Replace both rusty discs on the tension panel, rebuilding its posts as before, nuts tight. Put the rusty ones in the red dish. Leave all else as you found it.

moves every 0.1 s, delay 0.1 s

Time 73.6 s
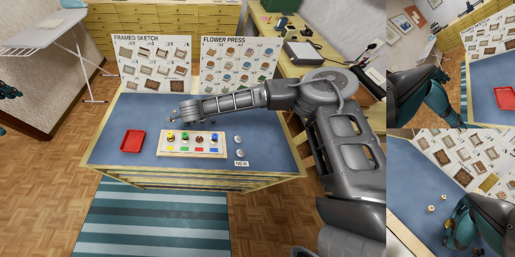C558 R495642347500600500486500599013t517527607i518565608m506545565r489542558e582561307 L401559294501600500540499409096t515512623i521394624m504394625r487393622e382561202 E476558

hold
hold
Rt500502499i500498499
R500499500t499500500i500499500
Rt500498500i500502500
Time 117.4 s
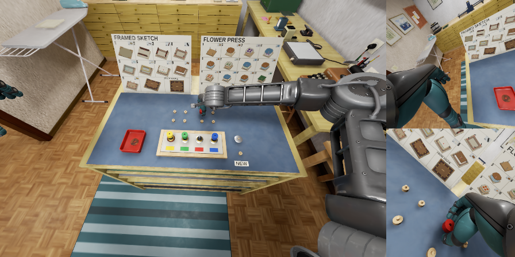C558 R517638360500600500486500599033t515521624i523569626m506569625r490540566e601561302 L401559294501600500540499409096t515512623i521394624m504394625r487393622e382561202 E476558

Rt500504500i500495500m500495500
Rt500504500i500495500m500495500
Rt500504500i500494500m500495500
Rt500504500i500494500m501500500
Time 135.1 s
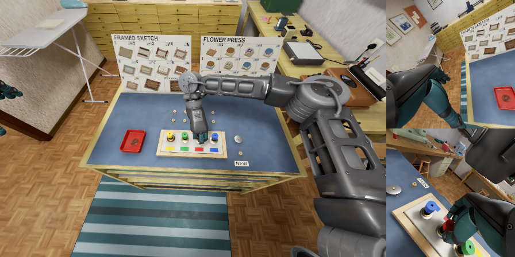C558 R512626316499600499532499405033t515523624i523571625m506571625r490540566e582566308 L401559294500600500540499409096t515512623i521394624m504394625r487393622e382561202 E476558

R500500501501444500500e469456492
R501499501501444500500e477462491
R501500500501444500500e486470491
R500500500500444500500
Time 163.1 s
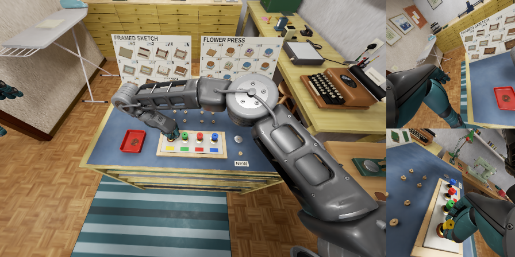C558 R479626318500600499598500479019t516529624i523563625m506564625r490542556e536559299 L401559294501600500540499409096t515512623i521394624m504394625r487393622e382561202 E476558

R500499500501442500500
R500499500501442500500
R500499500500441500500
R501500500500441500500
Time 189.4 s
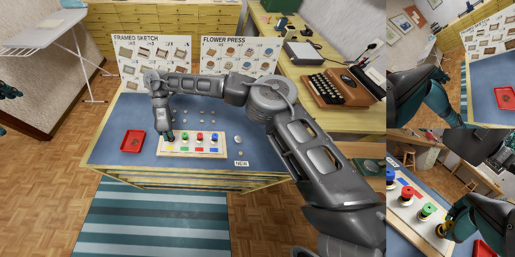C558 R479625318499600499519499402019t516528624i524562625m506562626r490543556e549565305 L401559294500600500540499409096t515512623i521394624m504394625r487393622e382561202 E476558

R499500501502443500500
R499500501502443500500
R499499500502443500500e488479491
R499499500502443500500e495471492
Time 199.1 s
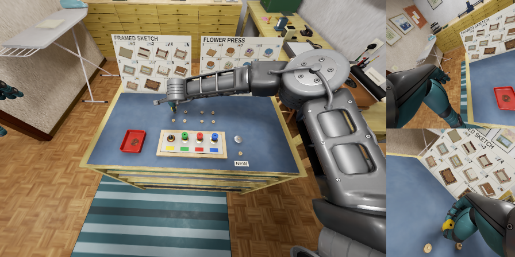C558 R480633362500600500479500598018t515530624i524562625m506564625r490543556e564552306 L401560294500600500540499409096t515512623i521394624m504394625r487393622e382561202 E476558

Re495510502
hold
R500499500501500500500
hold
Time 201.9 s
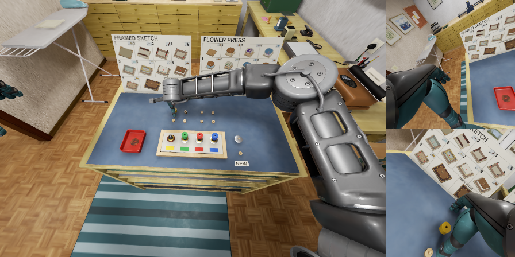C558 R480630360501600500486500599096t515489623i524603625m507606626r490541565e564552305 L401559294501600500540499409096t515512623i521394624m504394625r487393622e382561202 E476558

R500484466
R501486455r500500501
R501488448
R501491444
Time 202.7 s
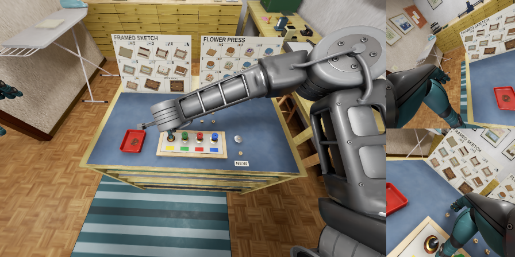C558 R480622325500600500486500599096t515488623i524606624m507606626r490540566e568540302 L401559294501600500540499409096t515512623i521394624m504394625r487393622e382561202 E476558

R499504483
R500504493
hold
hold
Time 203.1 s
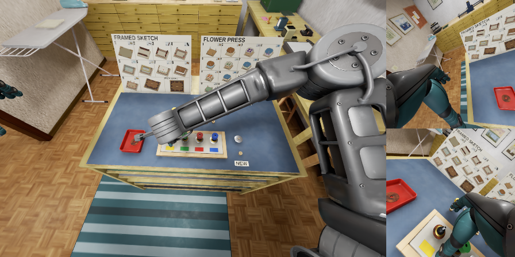C558 R480623318501600500486500599096t515488623i524606624m507606626r490540566e567539301 L401559294501600500540499409096t515512623i521394624m504394625r487393622e382561202 E476558

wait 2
Ri499500500m499493500
Ri496500500m498469495
Ri493499500m499446475
Ri493499500m500449458
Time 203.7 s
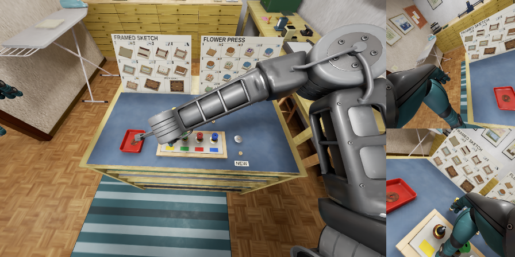C558 R480623318501600500486500599096t515488623i522606624m506595625r490540566e567539301 L401559294501600500540499409096t515512623i521394624m504394625r487393622e382561202 E476558

Ri497500500m499471458
Ri497501499m500491477
Rm501498492
Rm501499495
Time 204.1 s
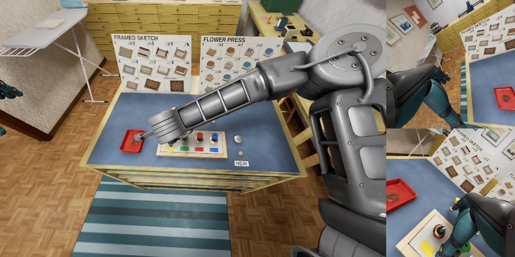C558 R480623318501600500486500599072t515487623i516605624m505544579r490540566e567539301 L401559294501600500540499409096t515512623i521394624m504394625r487393622e382561202 E476558

Rt500509502i500496501
R499501500t500516501i500488501m500500497
R499504500500500501500t500516498i500490500
R499507500t500512494
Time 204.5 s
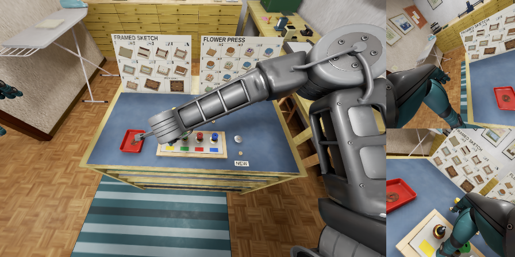C558 R479623318501600500486500599054t515499624i515593627m506543574r490540566e567540301 L401559294501600500540499409096t515512623i521394624m504394625r487393622e382561202 E476558

R500509500t501511487i500493489
R500510500t501510485i500489483
R500511500t501511489i501490484
R500511500t501512494i501491491
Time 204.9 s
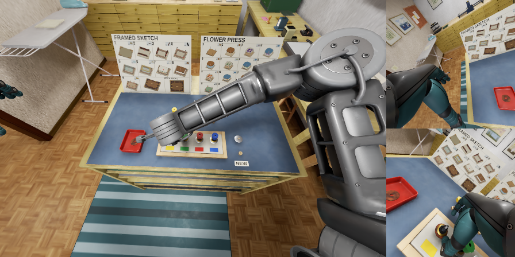C558 R479627318500600500486500599032t516514610i515580613m506543574r490540566e566541302 L401559294501600500540499409096t515512623i521394624m504394625r487393622e382561202 E476558

R500511500i502490498
R500511500t501510499i501488500
R500510500t500501499i501497499m500500499r500500499
R500509500t499496500i500497500m501500500r500499500
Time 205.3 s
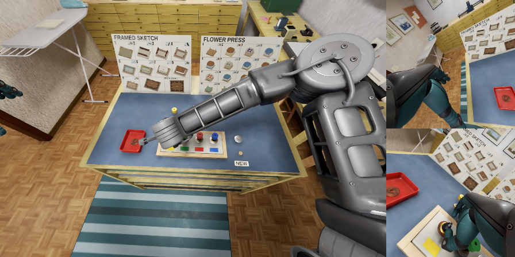C558 R479631318500600500486500599014t517527606i517567608m506543574r490540566e565544303 L401559294501600500540499409096t515512623i521394624m504394625r487393622e382561202 E476558

R500506500t500501500i500497499r500499500
R500503500t500505498i502488496m500500498r500500499
Rt500501500i500498500m499500500r500501500
Rt500502499i500499500
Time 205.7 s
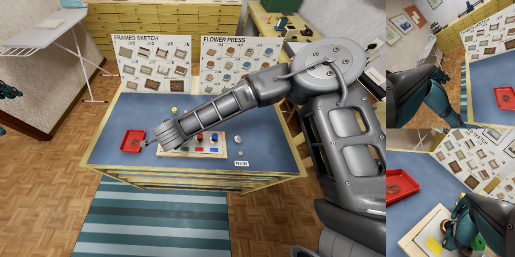C558 R479633318500600500486500599009t517528605i518561606m507543573r490540565e564545303 L401559294501600500540499409096t515512623i521394624m504394625r487393622e382561202 E476558

Rt501509497i501495498m500500499r500500498
Rt501504501i500498501m500500501r500500501
Rt500503502i500497502r500500501
Rt500499502i499502502
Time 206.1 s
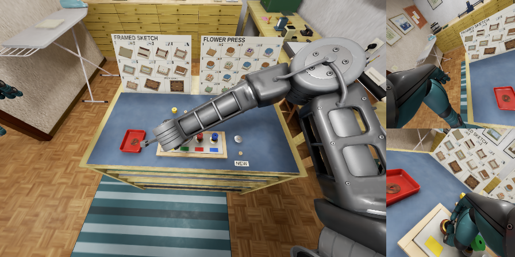C558 R479633318500600500486500599003t518533605i519559607m506543573r490540565e564544303 L401559294501600500540499409096t515512623i521394624m504394625r487393622e382561202 E476558

Rt500503499i500497499m500500498r500500498
Ri501496498m500500497r500500497
Rt500504500i501495500m500500501r500500501
Rt500500501i500500501m500500502r500500502
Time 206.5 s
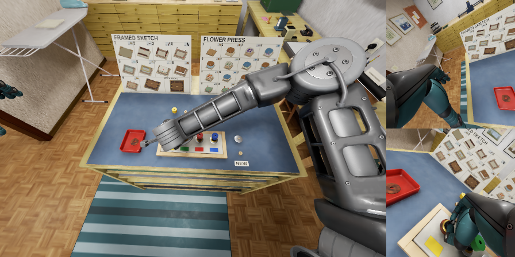C558 R479633318500600500486500599002t518534606i518558607m506543572r490540564e564544303 L401559294501600500540499409096t515512623i521394624m504394625r487393622e382561202 E476558

Rt500502499i500498499m500501500r500500499
Rt500503498i500498498m500500497r500500497
R500498500t501505498i501496498
R500495500m500500497r500500497
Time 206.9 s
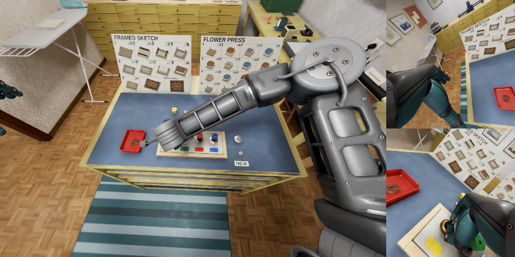C558 R479633318500600500486500599001t517534606i518558608m506544572r490540564e564544303 L401559294501600500540499409096t515512623i521394624m504394625r487393622e382561202 E476558

R500489500t501504499m500500497r500500497
R500486500m500500497
R500484500i500496498m500500497r500500497
R500484500
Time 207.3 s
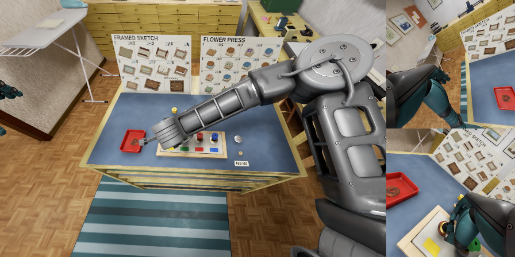C558 R479629318500600500486500599000t518535606i519558608m506543568r490540560e566542302 L401559294501600500540499409096t515512623i521394624m504394625r487393622e382561202 E476558

R500487504m500500497r500501498
R500492509
R500498519
R499503530m500501499r500501499e500504502
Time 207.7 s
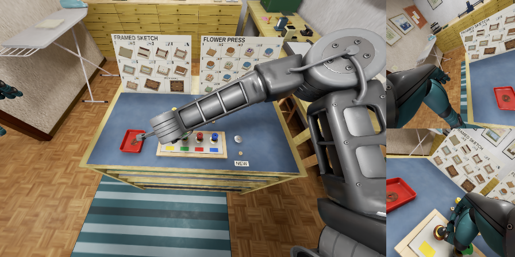C558 R479624320500600500486500599000t518535606i518557608m506543565r490541558e567541302 L401559294501600500540499409096t515512623i521394624m504394625r487393622e382561202 E476558

R499509541
R499512547
R500516545
R500520538501500500500
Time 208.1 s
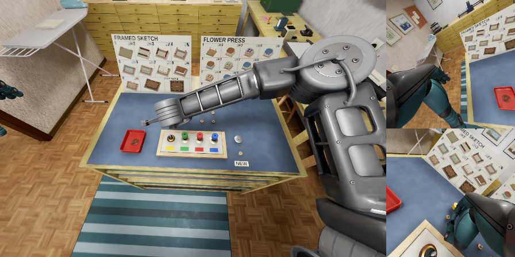C558 R479628335500600499486501599001t518535606i518557608m506544564r490542557e567545303 L401559294500600500540499409096t515512623i521394624m504394625r487393622e382561202 E476558

R500523526
R500524516
R500516507
R500507503
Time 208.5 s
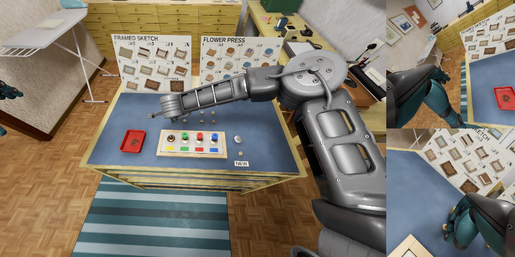C558 R479636347500600500486500599001t518535606i518557608m506544564r490542557e565551305 L401559294500600500540499409096t515512623i521394624m504394625r487393622e382561202 E476558

hold
hold
R501501499
R501503499
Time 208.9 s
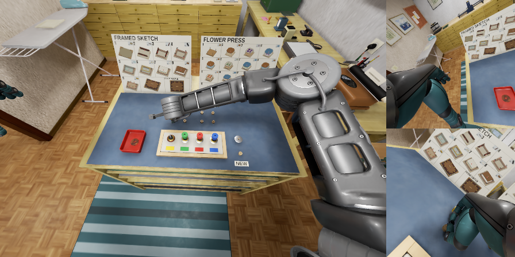C558 R479638348500600500486500599001t518535606i518557608m506544564r490542557e565553306 L401559294501600500540499409096t515512623i521394624m504394625r487393622e382561202 E476558

R501504499
R500505500
R500506500
R500507500
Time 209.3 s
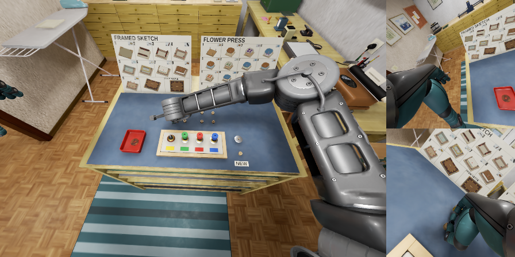C558 R480640348500600500486500599001t518535606i518557608m506544564r490542557e564554306 L401559294501600500540499409096t515512623i521394624m504394625r487393622e382561202 E476558

hold
hold
hold
R500500500t500502499i501498499
R500499500t499500500i500499500
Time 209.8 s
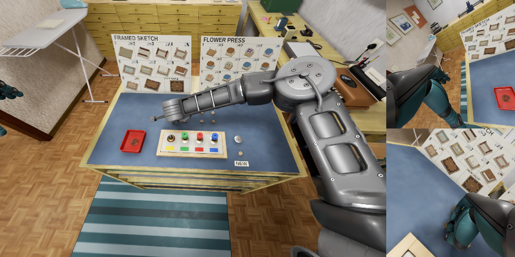C558 R480641348500600500486500599001t518535606i518557608m506544564r490542557e564554306 L401559294501600500540499409096t515512623i521394624m504394625r487393622e382561202 E476558

R500498500t500498500i500502500
R500496500t500496500i499504500
R500490500t500493499i499510500m500500503r500499502
R500484499t500492502i499509500m500499506r500499505
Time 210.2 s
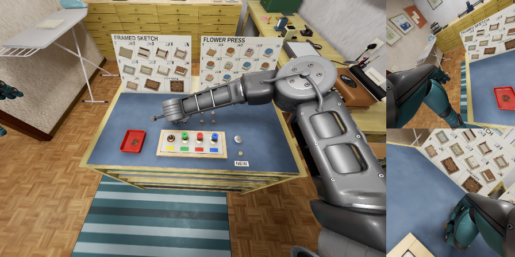C558 R480640348500600500486500599004t518533606i518560608m506544564r490542557e564554306 L401559294501600500540499409096t515512623i521394624m504394625r487393622e382561202 E476558

R500480496t499495501m500499507r500499505
R500479491t500498500i500501500m500500506r500499506
R500480480m500500504e504484495
R500483469e503482494
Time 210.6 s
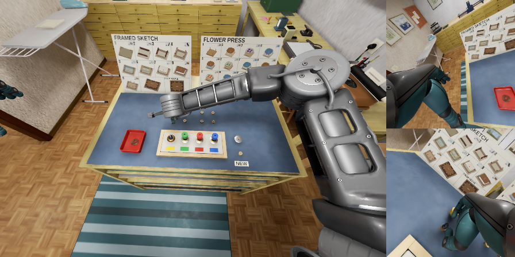C558 R480632345500600500486500599015t517526607i517568608m506543572r490540564e567548305 L401559294501600500540499409096t515512623i521394624m504394625r487393622e382561202 E476558

R500486458r500500501
R500489453m500500501r500500501
R500493455
R500497462
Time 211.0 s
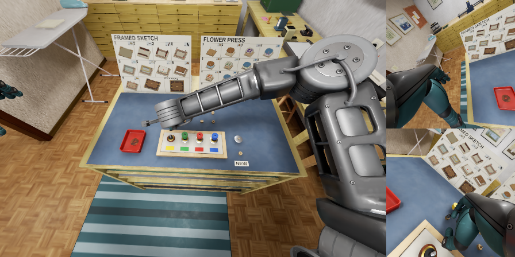C558 R479626328500600501486499599015t518526606i517567608m506543574r490540566e567542302 L401559294501600500540499409096t515512623i521394624m504394625r487393622e382561202 E476558

R499500474
R500505485
R500511494
R500515498
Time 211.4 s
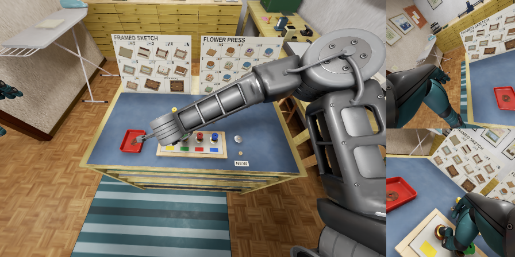C558 R479627318500600501486499599015t518526606i517567608m506543574r490540566e566542302 L401559294501600500540499409096t515512623i521394624m504394625r487393622e382561202 E476558

R500517500
R500516500
R500514500
R500511500
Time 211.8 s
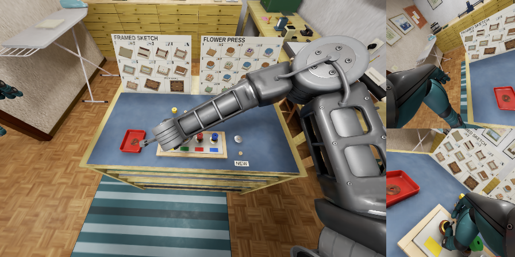C558 R479633318500600500486500599015t518526606i517567608m506543574r490540566e564544303 L401559294501600500540499409096t515512623i521394624m504394625r487393622e382561202 E476558

R500506501
hold
hold
hold
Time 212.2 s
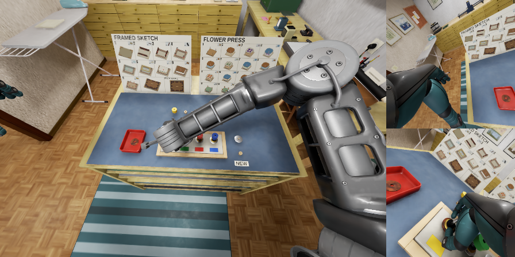C558 R479636318500600500486500599015t518526606i517567608m506543574r490540566e563546303 L401559294501600500540499409096t515512623i521394624m504394625r487393622e382561202 E476558

Rt500505500i500495500
hold
Ri501495500
Rt500502500i501495500
Rt500502500i501495500
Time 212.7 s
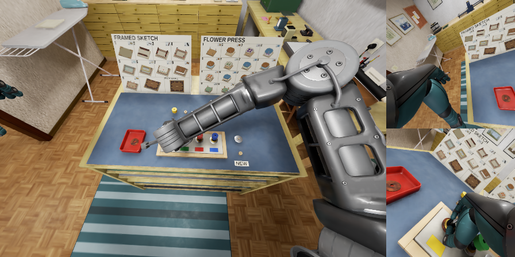C558 R479636318500600500486500599007t518530607i518562609m506543574r490540566e563546303 L401559294501600500540499409096t515512623i521394624m504394625r487393622e382561202 E476558

Rt500498500i500499499
Rt500501499i500497498m500500498r500500499
Rt500502498i500497497m500500497r500500497
R500499500t500504498i500496498m500500497
R500496500m500500497r500500497
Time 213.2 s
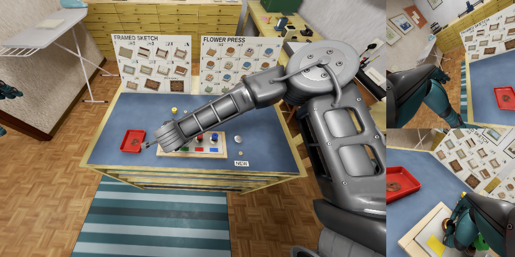C558 R479636318500600500486500599007t518530606i518561608m506543573r490540565e563546303 L401559294501600500540499409096t515512623i521394624m504394625r487393622e382561202 E476558

R500490500t500503499m500500497r500500497
R500484500m500500497
R500480500i501495498m500500497r500500497
R500479500
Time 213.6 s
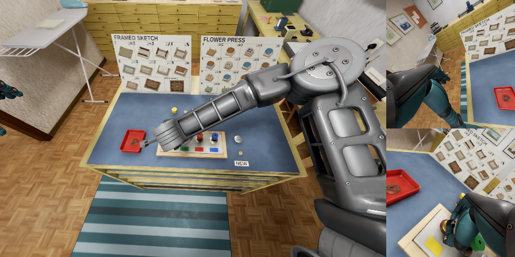C558 R479631318500600500486500599006t518531607i518561608m506543568r490540561e565543303 L401559294501600500540499409096t515512623i521394624m504394625r487393622e382561202 E476558

R500483501m500500497r500501498
R502489504
R505495511e507496499
R509499519m500501499r500501499
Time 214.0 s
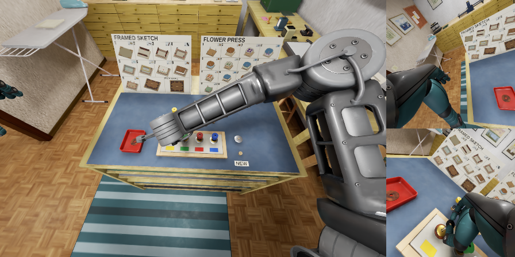C558 R479625319500600500486500599006t518531607i518561608m506543565r490541558e567541302 L401559294501600500540499409096t515512623i521394624m504394625r487393622e382561202 E476558

R513503527
R517506532
R519509536
R520513537
